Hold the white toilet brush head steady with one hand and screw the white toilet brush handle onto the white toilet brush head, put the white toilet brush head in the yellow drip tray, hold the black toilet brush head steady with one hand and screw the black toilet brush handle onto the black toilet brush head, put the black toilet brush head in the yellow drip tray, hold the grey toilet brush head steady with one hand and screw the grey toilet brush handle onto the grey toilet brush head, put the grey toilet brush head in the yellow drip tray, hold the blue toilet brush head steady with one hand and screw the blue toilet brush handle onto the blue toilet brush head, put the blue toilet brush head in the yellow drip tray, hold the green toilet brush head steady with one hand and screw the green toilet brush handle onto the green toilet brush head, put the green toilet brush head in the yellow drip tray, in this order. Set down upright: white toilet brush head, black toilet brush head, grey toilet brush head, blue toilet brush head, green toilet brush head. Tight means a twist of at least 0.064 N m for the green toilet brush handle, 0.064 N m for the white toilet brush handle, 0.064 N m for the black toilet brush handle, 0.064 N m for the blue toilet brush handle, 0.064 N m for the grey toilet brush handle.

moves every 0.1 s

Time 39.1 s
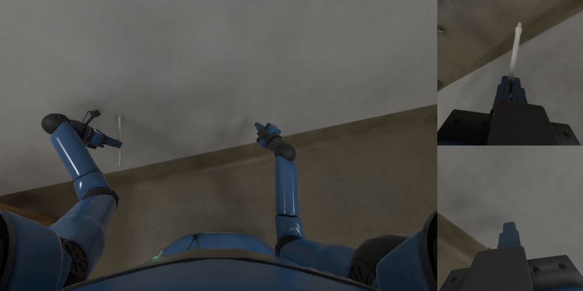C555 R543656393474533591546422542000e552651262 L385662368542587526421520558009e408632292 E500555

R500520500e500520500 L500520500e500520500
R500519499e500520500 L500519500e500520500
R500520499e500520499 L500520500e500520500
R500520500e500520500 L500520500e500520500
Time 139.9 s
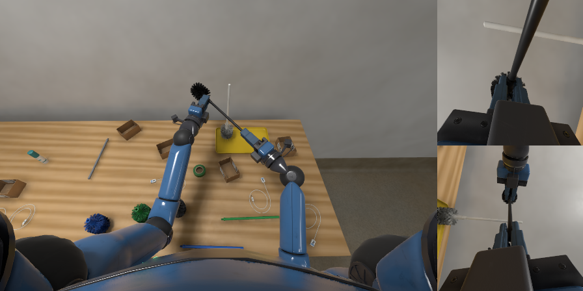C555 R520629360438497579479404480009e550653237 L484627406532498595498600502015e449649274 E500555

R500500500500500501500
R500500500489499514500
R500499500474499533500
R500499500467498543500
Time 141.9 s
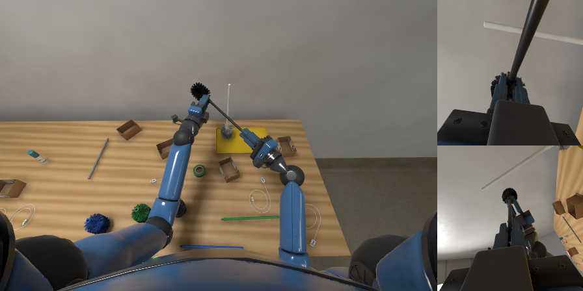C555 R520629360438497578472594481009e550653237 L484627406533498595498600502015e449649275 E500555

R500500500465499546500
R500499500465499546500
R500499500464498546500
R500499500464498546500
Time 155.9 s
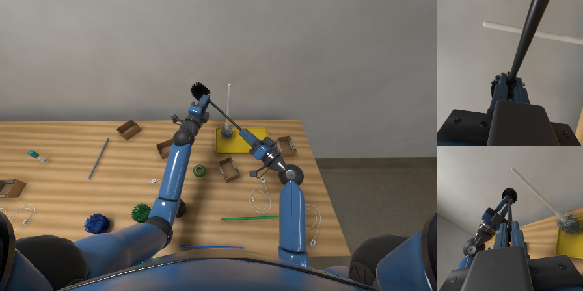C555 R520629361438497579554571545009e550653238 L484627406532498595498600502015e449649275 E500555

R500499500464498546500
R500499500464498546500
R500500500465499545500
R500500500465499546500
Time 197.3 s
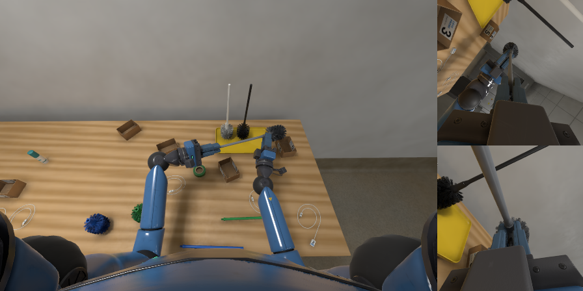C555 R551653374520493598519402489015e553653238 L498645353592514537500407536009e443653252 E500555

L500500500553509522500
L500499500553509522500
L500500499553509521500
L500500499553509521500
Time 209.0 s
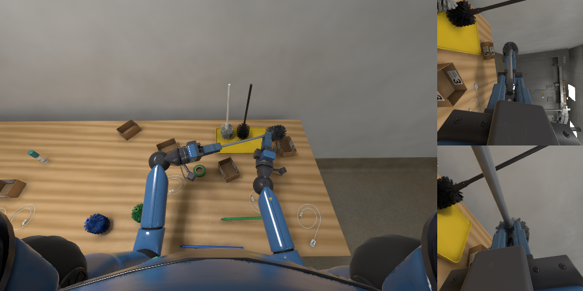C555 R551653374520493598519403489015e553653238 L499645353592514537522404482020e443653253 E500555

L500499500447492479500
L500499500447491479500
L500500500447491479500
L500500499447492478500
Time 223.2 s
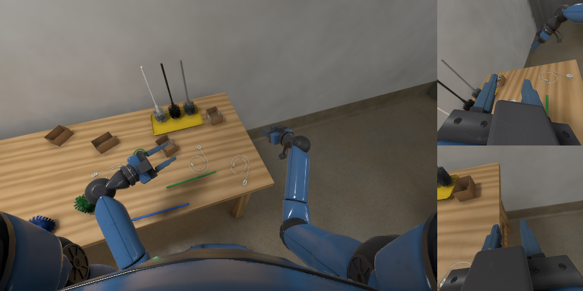C555 R558671397471554579594500535037e557649273 L454630338571515568548561437046e450652234 E500555

hold
hold
hold
R494501499500499500500 L494502501498498499500
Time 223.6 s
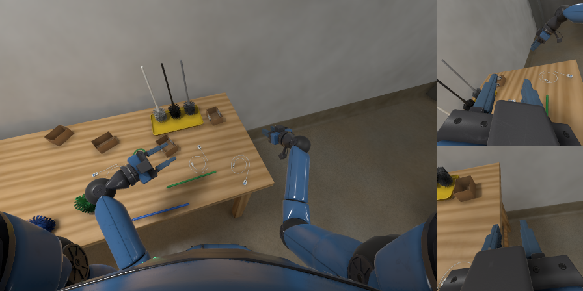C555 R558670397471554579594500535037e558649274 L455630339571514569549560437046e451652235 E500555

R489503498499497500500 L488506503496496499500
R480505495499494499500 L477510504492493497500
R469506492499491499500 L465514503489490495500
R459507488498488499500 L454518501487488493500
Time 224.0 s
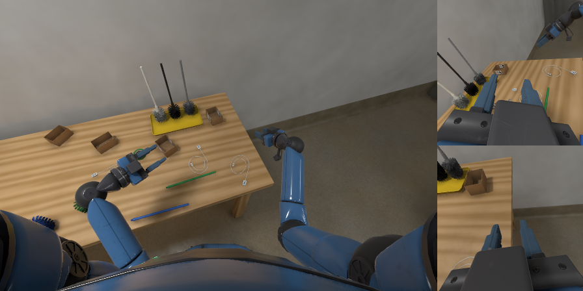C555 R547673394463556574589499545037e555650272 L441635340563520575560548436046e451652237 E500555

R453507485498486499500 L448520498485486492500
R452508483498485498500 L446520495484484491500
R452509481498485499500 L448520492484484490500
R453509478498485499500 L449520487485484490500
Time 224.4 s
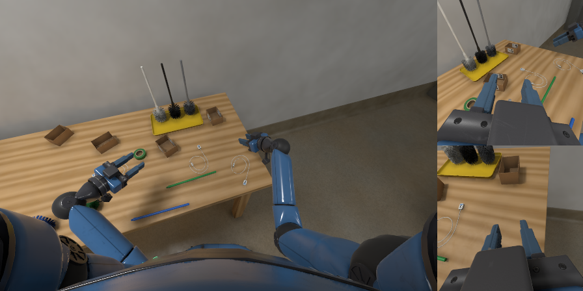C555 R525677386449559562577499564037e553650270 L418644337549531582580523444046e450653242 E500555

R455508475499484499500 L449520483486483489500
R455507474499484499500 L451519480486482488500
R456507472499484499500 L452518477487482488500
R458507470499484499500 L454518473488483487500
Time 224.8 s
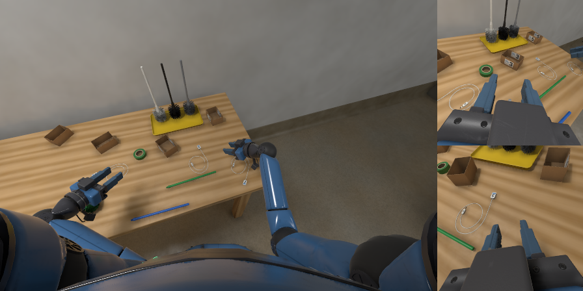C555 R508680375438561549561499579037e550651267 L399652329534539586593501463046e447653245 E500555

R459507468499484499500 L456518470488482486500
R460506467499483500500 L457517468489482487500
R462506465499483500500 L457517467490481489500
R464506462499483500500 L455516470493480493500
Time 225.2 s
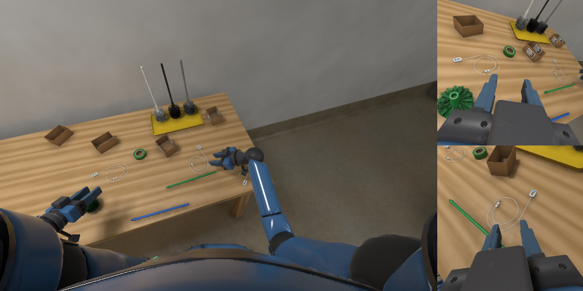C555 R490683360429563531540499592037e548652264 L379660314519547586597477491046e443653247 E500555

R466506461499483500500 L453515473495480497500
R467505460499483500500 L451514475497480501500
R469505458500483500500 L449513475497480506500
R472504456500482500500 L449513472496481508500
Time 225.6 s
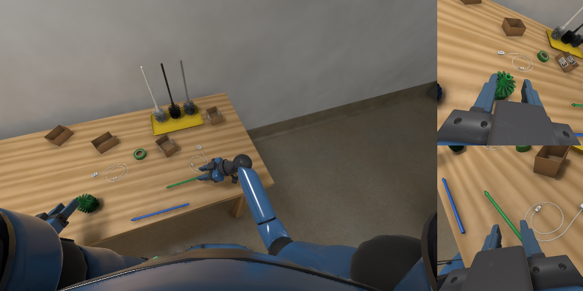C555 R475685342423563512514499599037e547652260 L357666303492552585595478522046e440653247 E500555

R474504454499482501500 L450513469496481508500
R476503454499482501500 L453512466496481508500
R479503454500483501500 L456511464495482508500
R483503459500485501500 L462510465495484508500
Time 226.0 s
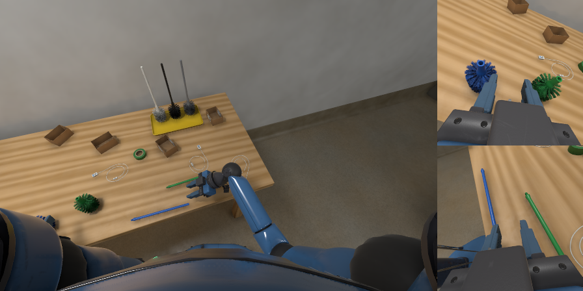C555 R463687319423562488484500599037e546653257 L334672286461554574586492551046e436653247 E500555

R487502466500487501500 L469508468496487507500
R492500476499490501500 L479505476496490505500
R496500486499494501500 L488503485497494503500
R499500494 L495501494
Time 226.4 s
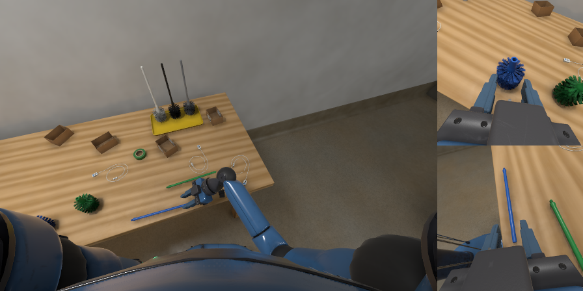C555 R460688310424561478472500596037e546653255 L326674276449554567579500561046e435653246 E500555

hold
R500500500 L500499500500499500500
hold
L500500500
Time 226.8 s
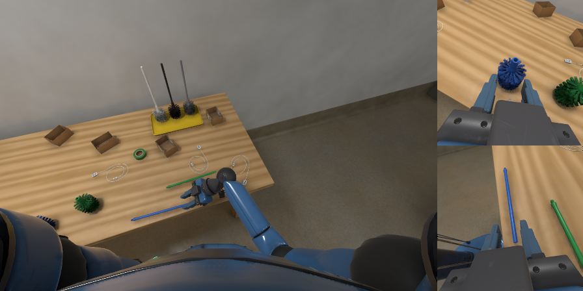C555 R460688310424561478472500596037e546653255 L326674276448554566579500562046e435653246 E500555

L499500501
R499503501 L497501505
R498507501 L495502509
R497511501 L492504514
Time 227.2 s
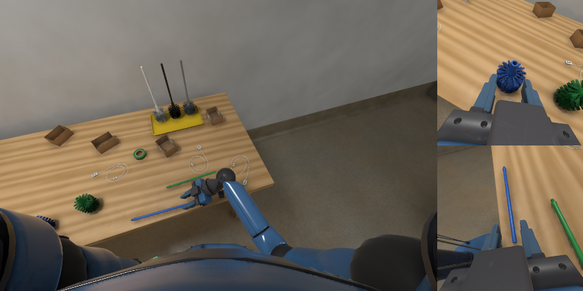C555 R459690310424561478472500596037e546653255 L324675279448554566579500562046e434653246 E500555

R497514501 L490505518
R496513500 L490504517
R496511499501500499500 L491503514
R498508499 L493502509
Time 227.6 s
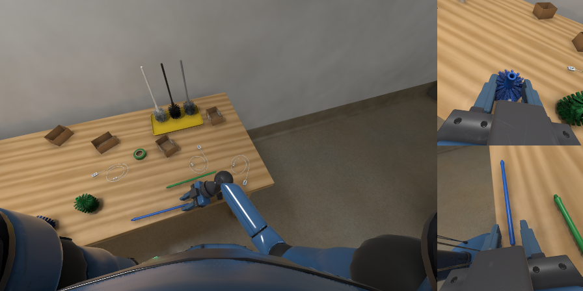C555 R458695310425562478472500596037e545653256 L320677286448554566579500562046e430652247 E500555

R499505500 L496501505
R500502500 L498500502
R500500500
hold
L500500500
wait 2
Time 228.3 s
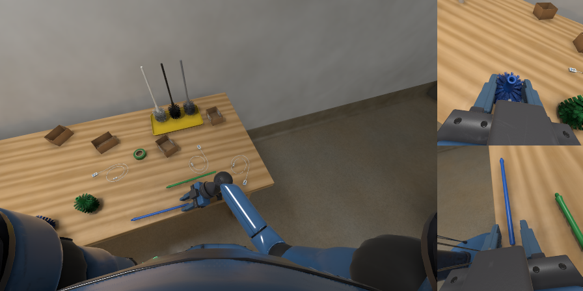C555 R457697310425562478472500596037e545653256 L319677287448554566579500562046e429652247 E500555

hold
R501499500
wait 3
R500500500500500500464 L500500500500500500460
L500500500500500500460
L500500500500500500460
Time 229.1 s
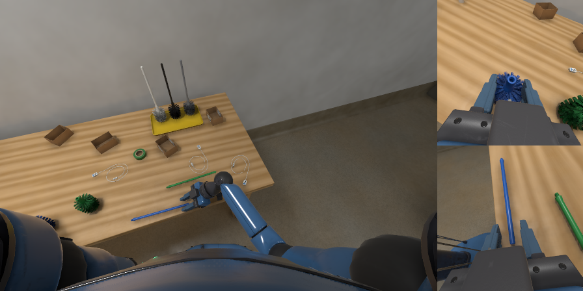C555 R458697310425562478472500596037e545653256 L319677287448554566579500562046e429652247 E500555

hold
L500499500500500500468
hold
hold
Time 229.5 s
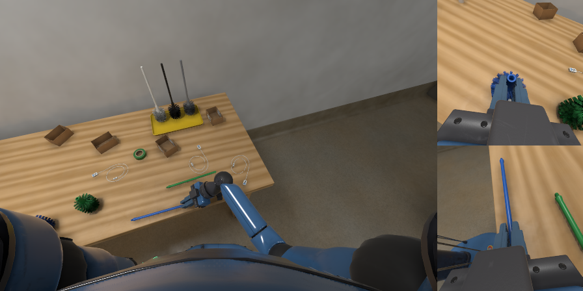C555 R458697310425562478472500596009e545653256 L319677287448554566579500562015e429652247 E500555

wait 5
L501500500
hold
L501499500
hold
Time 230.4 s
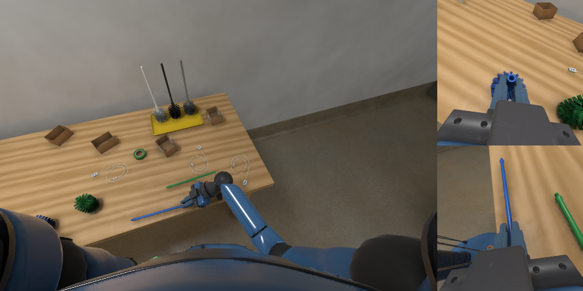C555 R458697310425562478472500596009e545653256 L319677287448554566579500562015e429652247 E500555

hold
R500497500 L500495500
R500494500 L500488501
R500489500 L501481504499501501500
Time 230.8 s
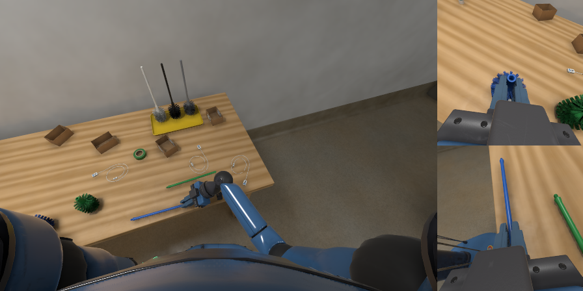C555 R458695310425562478472500596009e545653256 L319675287448555566579500562015e429652247 E500555

R500485501 L503477508497502503500
R500481503502500500500 L507481519495503505500
R501478507505501500500 L512489530493504507500
R502477511509502500500 L518496540490507511500
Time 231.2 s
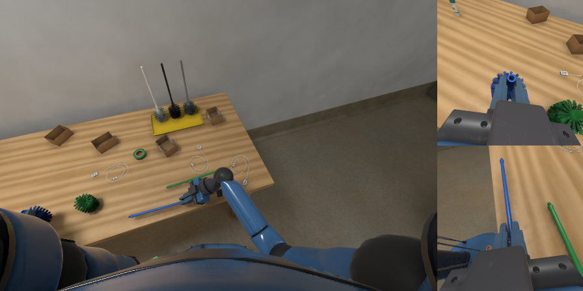C555 R458688311425563480472497596009e546653256 L321668294448556564581508559015e431652249 E500555

R503477516513503500500 L523500547488509514500
R504477520516504500500 L528500548488510516500
R505476523519504500500 L531498546489510517500
R506474525521505500500 L534494544491511518500
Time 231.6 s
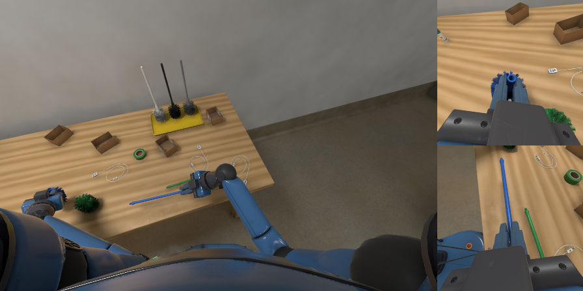C555 R459677320424566501478473594009e547653254 L334667317443555561582539541015e439653249 E500555

R508472526522505500500 L537491543492512519500
R509469525522505500500 L540489540493513520500
R510467524522506499500 L542487538494513520500
R511466521522506499500 L544484535495513520500
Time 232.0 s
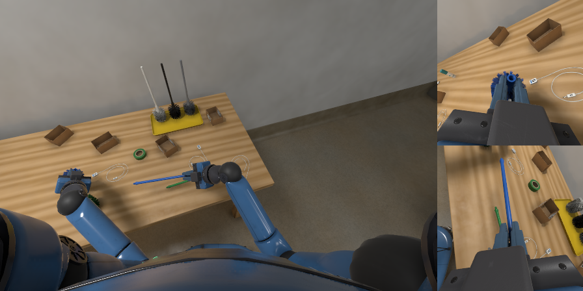C555 R463665331426562526484447583009e548653252 L349663333440546566573564523015e446653245 E500555

R512464519521505500500 L546482532496514520500
R513463517520505500500 L548480529497514520500
R514462515519506499500 L550480526499514519500
R514462512519506499500 L551479523500515519500
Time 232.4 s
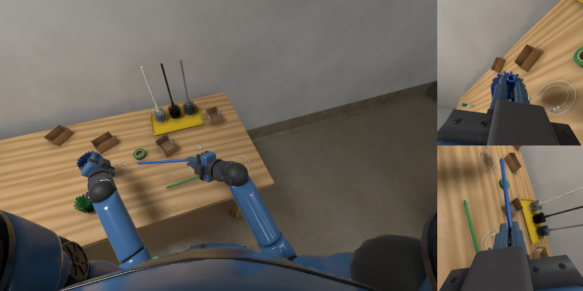C555 R468649339430551550489423563009e550653249 L370655347442531575553585505015e449653238 E500555

R512464510518505499500 L552478520501515519500
R508469508514504500500 L552478517501514518500
R505475506511504500500 L550479513502513517500
R499481505509503500500 L541484509502511513500
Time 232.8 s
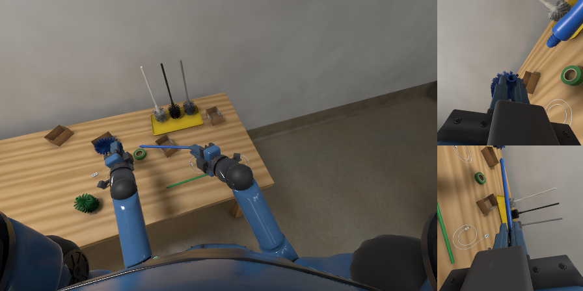C555 R473633344435536567492409541009e550653248 L396644356455514588523597497015e449652231 E500555

R493488504506502500500 L530488506502508509500
R489495504503501500500 L517493503502505506500
R487499503 L507498501
R488501502 L502499501500501500500
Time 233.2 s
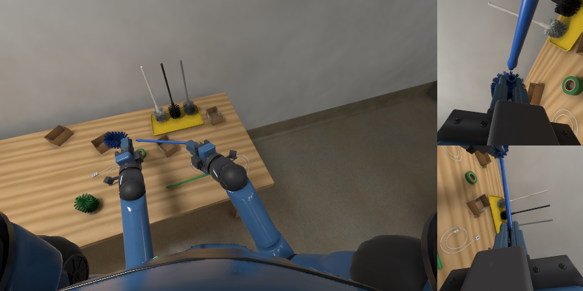C555 R469630345436532570493407536009e548653251 L405641358461507592513599498015e448651228 E500555

R490501501501500500500
R494501500
R497501500 L500500499
hold
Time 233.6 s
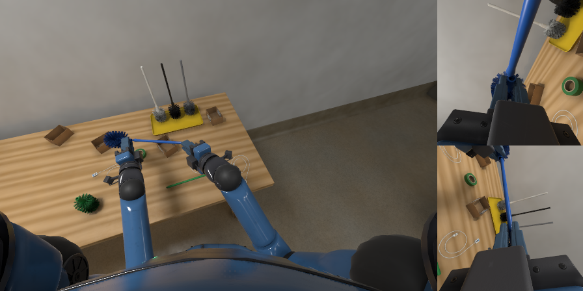C555 R466630346437532570493407535009e547653252 L405641358461508592514599498015e449651228 E500555

hold
hold
R499502500
R499503500499500500500
R498502500
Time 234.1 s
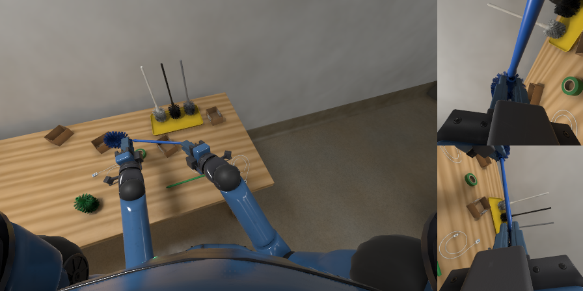C555 R466631346436532570493407536009e547653252 L405641358461508592514599497015e449651228 E500555

R498501500
R498501500
R497500500
R496500500
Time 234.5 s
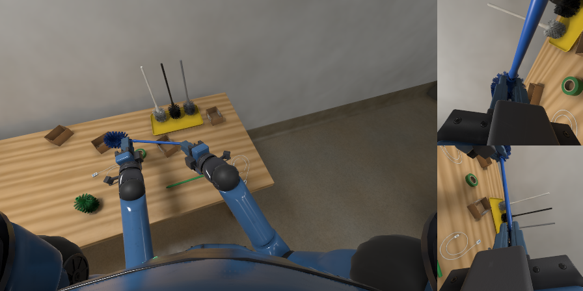C555 R464631346437532570493407536009e547653253 L405641358461508592514599497015e449651228 E500555

R497500501
R497500501
R497500500499500500500
R498499500494501501500
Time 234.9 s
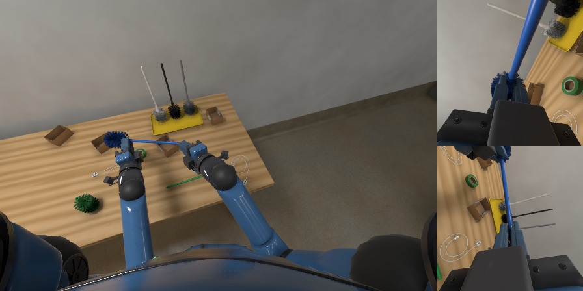C555 R463632346437533570493407537009e546653253 L405641358461508592514599497015e449651228 E500555

R498499500487502502500
R498499501481503503500
R499499501477503504500
R499499501475503505500
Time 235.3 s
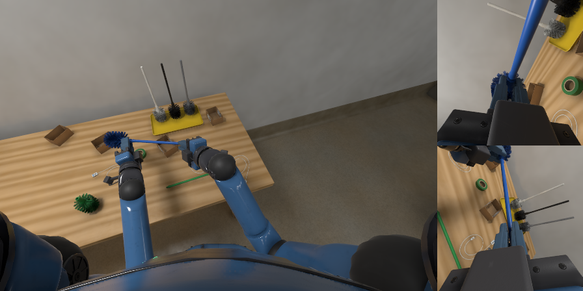C555 R463631346438548562498420560009e540652261 L405641358461508592514599497015e449651228 E500555

R499499501475503505500
R499499501475503505500
R499499501475504504500
R499499501475504504500
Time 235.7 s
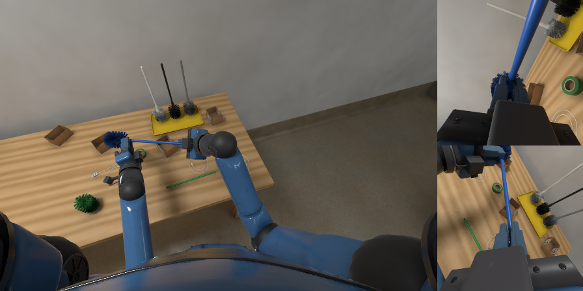C555 R463631347437564544507448585009e533648273 L405641358461508592514599497015e448651228 E500555

R499499501475503505500
R499499501474503505500
R500499501474504505500
R500500501475504505500
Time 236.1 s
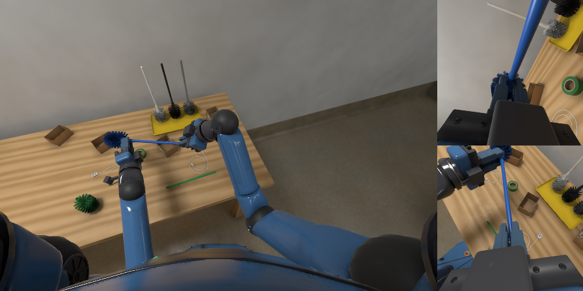C555 R463630347434572521515485598009e530643284 L405641358461508592514599497015e449651228 E500555

R500500501475503505500
R499500501475503504500
R499500501475504504500
R499500501476504505500
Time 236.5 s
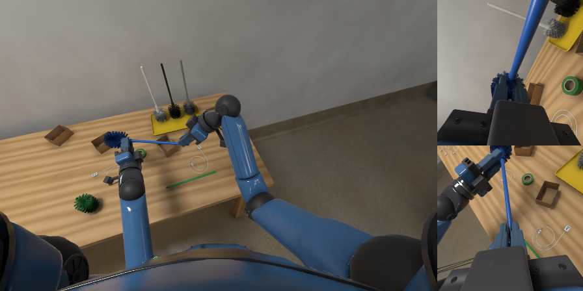C555 R463631348430572499519519596009e530638293 L405641358461508592514599497015e448651228 E500555

R500500501476504505500
R500500501475504505500
R500501501475504505500
R499501501476503504500
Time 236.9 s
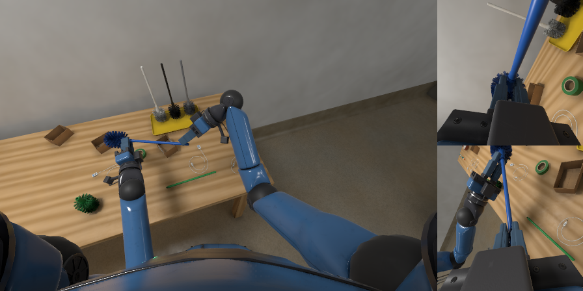C555 R463631349425562478522555581009e532635298 L405641358461508592514599497015e449651228 E500555

R499501501476503504500
R499501501475504504500
R500501500475504504500
R500501500476504505500
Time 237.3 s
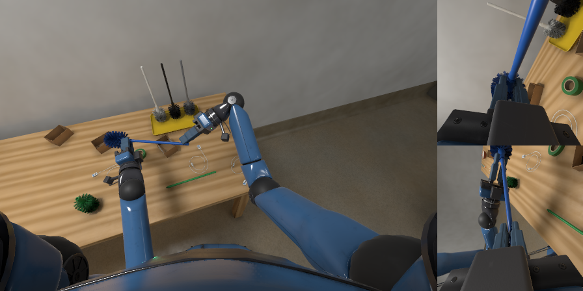C555 R463631349419543459520585548009e534633301 L405641358461508592514599497015e449651228 E500555

R499501500476504505500
R499501500475504504500
R499501500476504504500
R499501500480503503500
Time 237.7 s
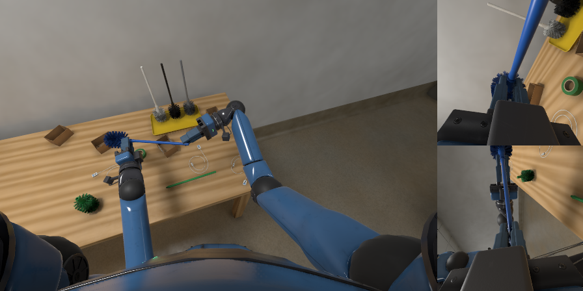C555 R463632349415520452516598512009e535633302 L405641358461508592514599497015e449651228 E500555

R499501500485503503500
R499501500492502502500
hold
hold
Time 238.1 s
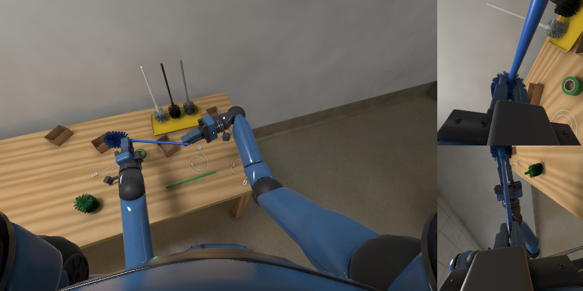C555 R463632349413510452513599497009e536634301 L405641358461508592514599497015e448651228 E500555

hold
R499500499500500500521
hold
hold
hold
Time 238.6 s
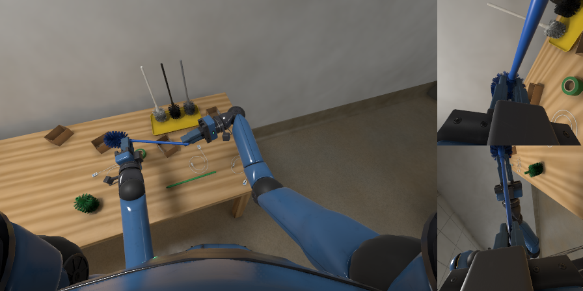C555 R463632349413510451513599497009e536634301 L405641358461508592514599497015e448651228 E500555

hold
hold
hold
hold
R501499499511502498500
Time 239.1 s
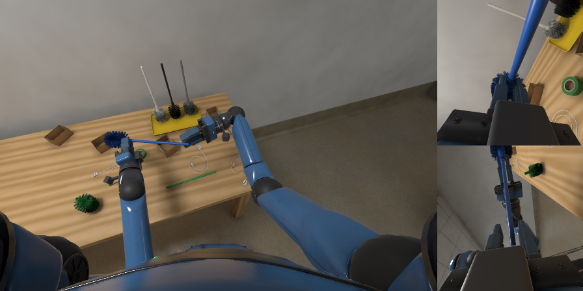C555 R463632349413510452513599497030e536634301 L405641358461508592514599497015e449651228 E500555

R502498498530504496500
R502498498542504495500
R501498497546503496500
R500499497546503498500
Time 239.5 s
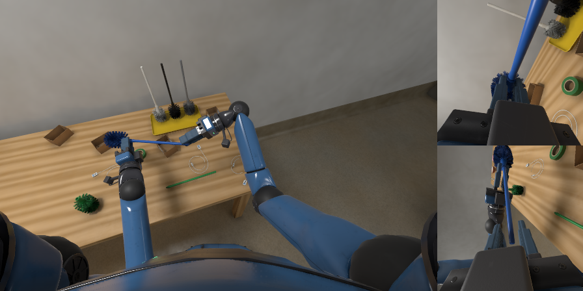C555 R464631349412539471520584550030e537639294 L405641358461508592514599498015e448651228 E500555

R499500498546502500500
R499500499546500501500
R500500499546499502500
R500500499546497503500
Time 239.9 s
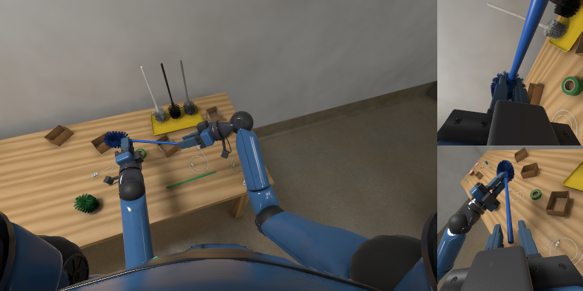C555 R463631348412547500521538590030e539646281 L405641358461508592514599498015e449651228 E500555

R499500498545495504500
R499501499545493504500
R499501500545491503500
R499501500545489503500
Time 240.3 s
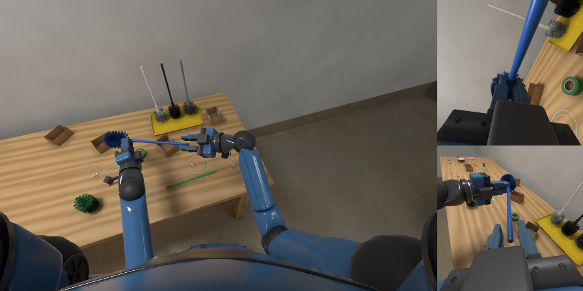C555 R463632348408531523510463592030e543650269 L405641358461508592514599498015e448651228 E500555

R499501500545487502500
R499501501545487500500
R499500501544487498500
R499500500544488496500
